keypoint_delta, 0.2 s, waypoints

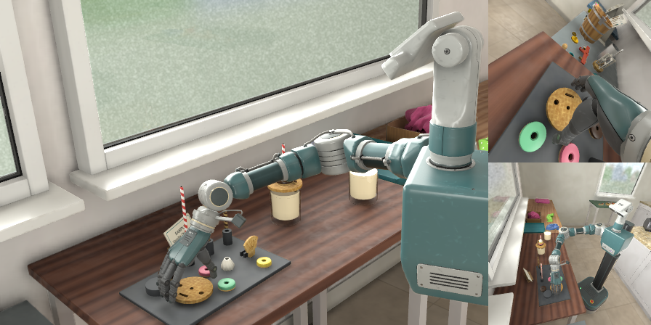R -171 785 1203, 0 100 0, -73 0 -68, 96, tips 15 -17 120, 21 111 121, 4 111 123, -13 112 119, -28 109 99. Base. Camera 816, -2 37 93, 100 6 0

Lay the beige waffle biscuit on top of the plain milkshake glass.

R501508500500499500499499500t500503502i500496502m500495502r500495503l500495504 B500500500
